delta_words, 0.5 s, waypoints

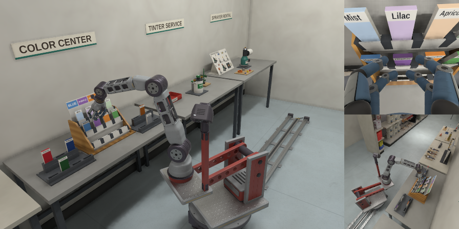R -561 697 1579, -37 88 31, 63 0 77, 58, tips 18 -36 146, 18 38 147, -18 17 143, -18 -17 143. Base. Camera 903, -2 41 91, 100 6 0

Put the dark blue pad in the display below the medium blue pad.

R left 27 up 32 near 80 tipaway 3 tipleft 3 close 3t500501500i500499500m500518503r500482503 B500500501
